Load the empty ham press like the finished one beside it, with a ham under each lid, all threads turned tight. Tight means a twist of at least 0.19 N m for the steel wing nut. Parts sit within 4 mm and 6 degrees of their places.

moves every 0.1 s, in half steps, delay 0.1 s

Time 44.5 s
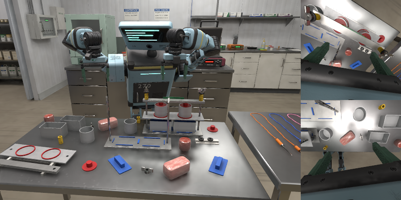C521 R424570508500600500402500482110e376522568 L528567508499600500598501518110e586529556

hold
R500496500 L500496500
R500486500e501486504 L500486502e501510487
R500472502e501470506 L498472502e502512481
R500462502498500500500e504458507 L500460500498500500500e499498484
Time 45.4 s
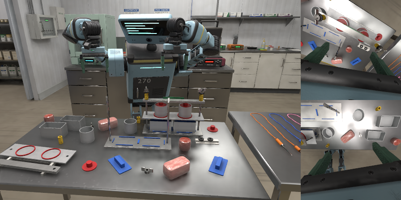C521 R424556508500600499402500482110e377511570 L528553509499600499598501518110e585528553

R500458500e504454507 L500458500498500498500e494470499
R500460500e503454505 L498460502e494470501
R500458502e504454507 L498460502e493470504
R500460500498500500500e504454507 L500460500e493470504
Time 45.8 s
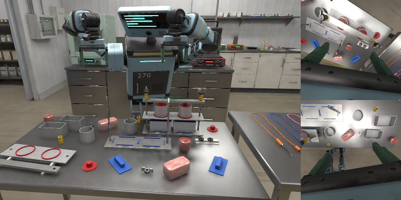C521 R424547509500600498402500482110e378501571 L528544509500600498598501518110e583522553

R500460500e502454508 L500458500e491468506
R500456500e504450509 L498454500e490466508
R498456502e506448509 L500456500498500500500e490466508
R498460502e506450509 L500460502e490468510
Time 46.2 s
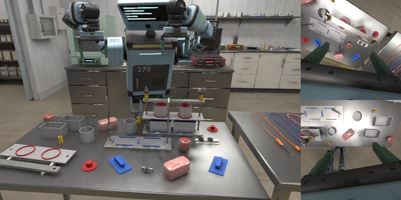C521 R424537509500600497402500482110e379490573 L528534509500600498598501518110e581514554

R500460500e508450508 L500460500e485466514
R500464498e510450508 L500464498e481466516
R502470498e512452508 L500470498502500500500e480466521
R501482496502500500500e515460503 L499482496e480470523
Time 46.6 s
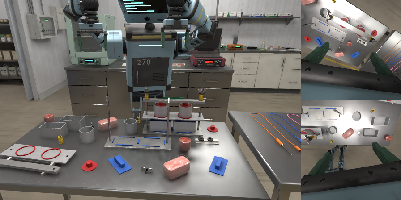C521 R424529509500600497402500482110e381479574 L528525509499600498598501518110e578507557

R501496496504500499500e511478495 L501500494504500501500e485486514
R501506494e503498493 L503510493
hold
hold
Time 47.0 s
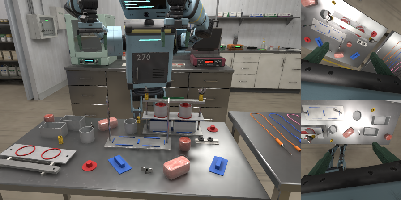C521 R425529508500600500402500482110e383474574 L528526508499600501598501518110e575503560

R499492504
R499496504500500500500
hold
R498498498
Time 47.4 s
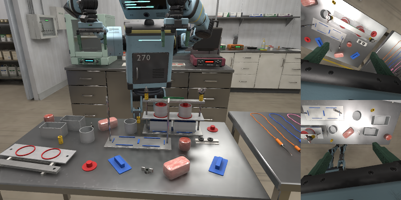C521 R424528508500600500402500482110e383474574 L528525509499600500598501518110e575503560

R492494500498500500500
R484492501
R476490501496500501500e493496514
R467490501496502501500e490496519
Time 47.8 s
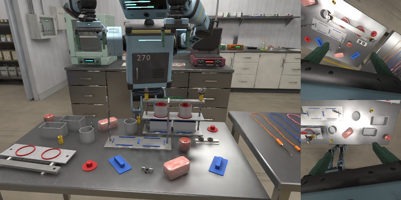C521 R422528508500600499402500482110e382474574 L528525508499600500598501518110e575503560

R463488500496502501500e486498521
R455486502496502501500e483500524
R447484503494502501500e480500529
R442486507494500499500e476504530
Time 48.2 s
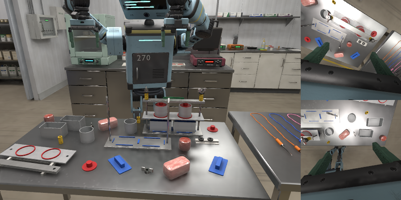C521 R413525508500600496401499483110e379474579 L528525508499600500598501518110e575503560

R439486509494500499500e474506532
R433488511494502499500e473508537
R427490514e472510539
R426494518496500499500e470512541
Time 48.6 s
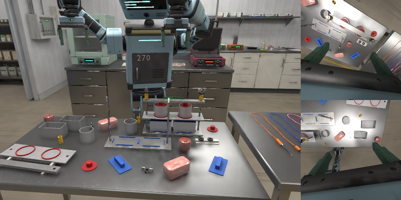C521 R399522510500600491401499484110e373475586 L528525508499600500598501518110e575503560

R425496521494500499500e469516544
R423502523496498499500e468522542
R422508525497498497500e468526540
R424514525497496495500e468530542
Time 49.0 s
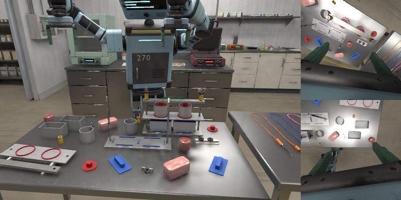C521 R382522515502599488401500483110e367479595 L528525508499600500598501518110e575503560

R428520528497494495500e468534540
R433528529497494497500e469540535
R437532528497492495500e469542535
R442542527499490494500
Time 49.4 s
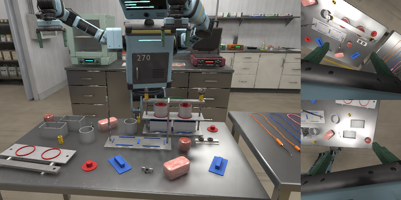C521 R365529522508599485403505478110e358490606 L528525508499600500598501518110e575503560

R450544523499488494500
R459554519500484492500
R467556516500482492500e478556511
R476558511498480492500e479558507
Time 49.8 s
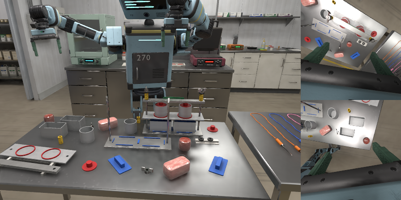C521 R356538526515598485406509469110e353498609 L528525508499600500598501518110e575503560

R485560507498478492500e482558502
R494558501499476494500e485556497
R503560495499474494500e489554486
R510556490499472494500e492550481
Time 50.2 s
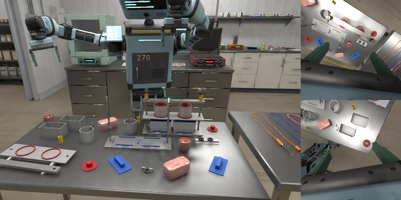C521 R353551527523597487413514452110e349510610 L528525509499600500598501518110e575503560

R515554486499470496500e494548475
R521548483498468498500e497544476
R526546480498466498500e500540471
R529538475496464499500e503530465
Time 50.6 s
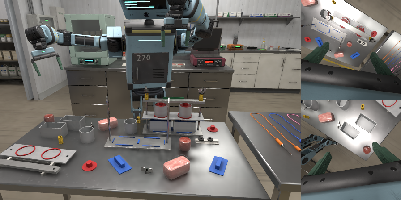C521 R358564523528596492429515431110e348523603 L528525508499600500598501518110e575503560

R531532473496464501500e504526462
R533528472497466503500e506522462
R532520470495466503500
R533514472495466505500
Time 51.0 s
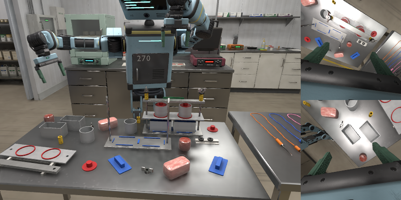C521 R364570518529596497448513416110e349527597 L528525508499600500598501518110e575504559

R531510473495466507500e508508463
R529506471495466507500e510498461
R525498472495468507500e511492465
R523500474496468511500e512492463
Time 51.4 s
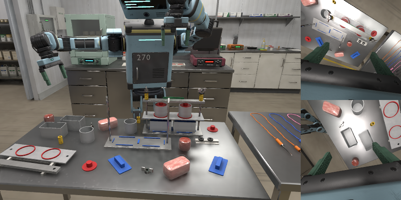C521 R370572512525597500469508405110e351529589 L528524509499600500598501518110e575502560

R521492475494470511500e512490469
R517488476494472511500e511486475
R514490481496476511500e512484471
R512488481498478511500e511486477
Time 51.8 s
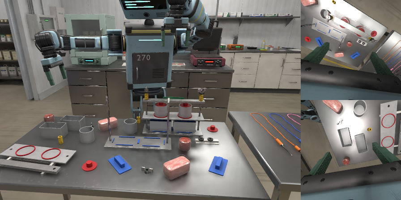C521 R374570506516599501492503400110e354526582 L528525508499600500598501518110e575503560

R508486482496480509500e510484479
R505486485496482509500e509484484
R503486487498482509500e509484486
R504486489498484509500e508484488
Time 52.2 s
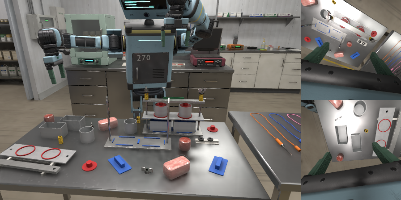C521 R376567502508600501508500400110e356522577 L528525508499600500598501518110e575503560

R502486491498488509500e506486490
R500490492500490508500e506490490
R501490494499492506500e506490490
R501492496499494504500e505492493
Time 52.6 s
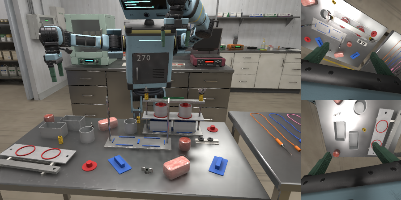C521 R376564501502600500516500401110e357520575 L528525508499600500598501518110e575503560

R499494496498496502500e503494495
R500498498
hold
hold
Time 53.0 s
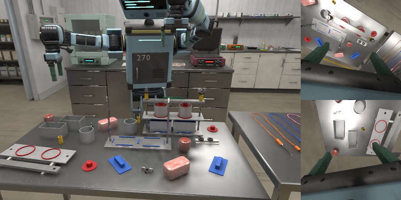C521 R377563500501600500518500402110e358519574 L528525508499600500598501518110e575503560

hold
B502501498
B510506492
B523513482
B535520473
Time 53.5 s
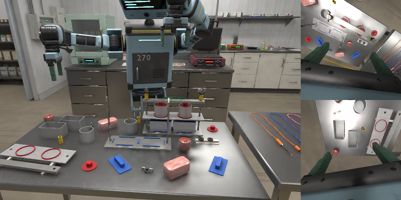C521 R376563501501600499517499401110e359519574 L527525507499600500599501517110e575503558

B544525466
B550528462
B553529459
B552528459
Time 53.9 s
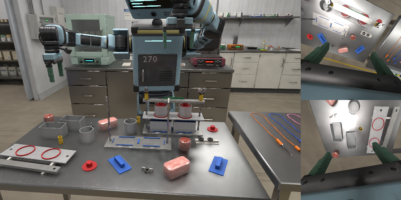C521 R378563494501600500504499400110e369519570 L529525481499600500600501505110e582503526

B547525463
B539522469
B529517477
B518510486
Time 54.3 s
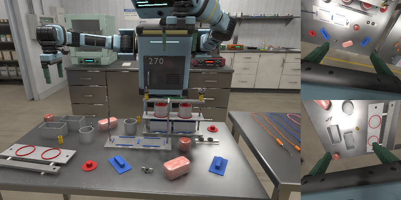C521 R378564489501600500495500400110e376519567 L528526463499600501600501496110e584503505

hold
hold
hold
hold
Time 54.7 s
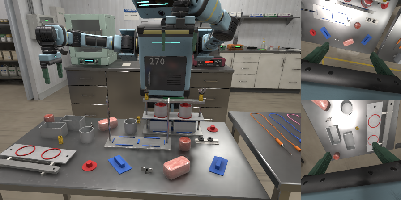C521 R377563490501600499494500400110e377519566 L526525461499600500600501494110e584503499

hold
hold
hold
hold
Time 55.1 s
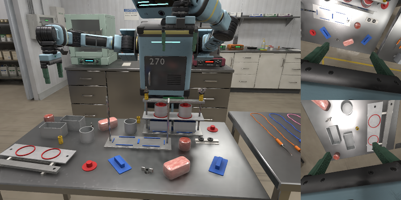C521 R378563489501600500494500400110e377519566 L527525460499600500600501494110e584503499

hold
hold
R500496500
R500494500
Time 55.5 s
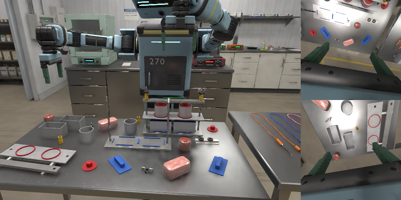C521 R378563489501600500494500400110e377519566 L527525461499600500600501494110e584503499

hold
R498506500
R491532504
R481562508500500500469
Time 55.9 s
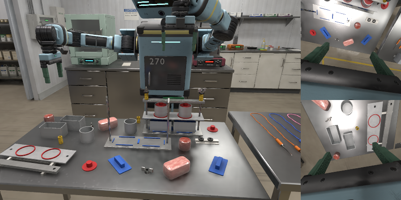C521 R377564489501600499494499400110e377519566 L527525461499600500600501494110e584503499

R474592510
R470610513
R466618514
R466618514
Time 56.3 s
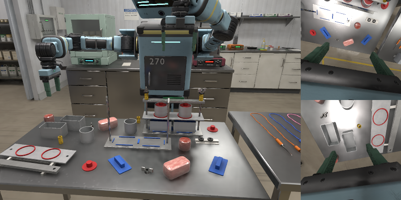C521 R371585492501600500494500400079e376524568 L527525461499600500600501494110e584503499

R466618514e501518494
R468616513
R472606512
R476592511
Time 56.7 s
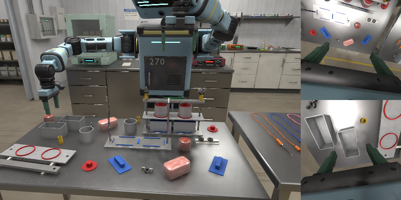C521 R363613495501600500494500400079e377531566 L527525461499600500600501494110e584503499

R479572509
R485550505
R492526502
hold
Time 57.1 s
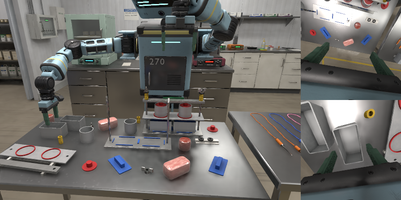C521 R360625496500600500494500400079e378534563 L527525461499600500600501494110e584503499

hold
hold
R497510505
R495522507500500502500
R497532507
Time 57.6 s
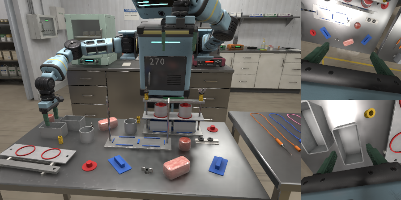C521 R360626497500600499494499400079e378534563 L527525461499600500600501494110e584503499

R498538502
R500538500
R500532500e508508480
R500522500
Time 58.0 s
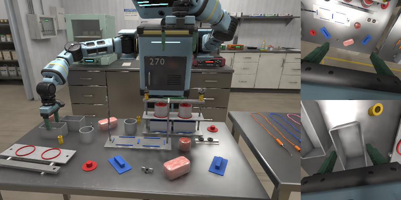C521 R359633498500600500494500400079e379537560 L527525461499600500600501494110e584503499

R500514500
R500510502
hold
hold
